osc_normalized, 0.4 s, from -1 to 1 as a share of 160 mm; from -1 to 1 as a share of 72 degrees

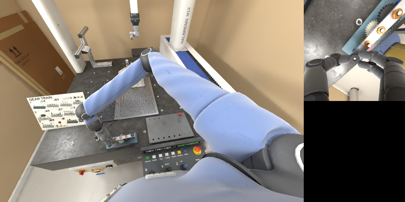R 524 208 66, 1 0 -100, -83 -55 -1, 19, tips 0 -22 158, 15 19 159, -15 20 159. Base. Camera 133 -24 873, 63 -19 -75, -28 -96 0

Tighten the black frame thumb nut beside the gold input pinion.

[-0.001, 0.006, -0.005, 0.002, -0.002, 0.083, 1.00, 0.000, 0.033, -0.011, 0.000, -0.025, -0.010, 0.000, -0.029, -0.005, 0.000, 0.000, 0.000]
